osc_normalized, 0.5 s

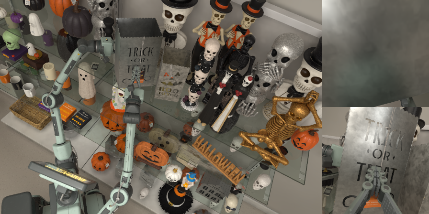R 470 342 1556, 31 94 16, 95 -32 0, 0. L 496 507 1543, 99 -7 -10, -11 -3 -99, 44. Camera 193 -443 2412, 30 52 -80, 94 -30 16

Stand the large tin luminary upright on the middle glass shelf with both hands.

[-0.274, -0.334, 0.023, -0.005, -0.001, 0.003, 1.00, -0.273, -0.333, 0.020, 0.002, -0.003, -0.017, 0.25]
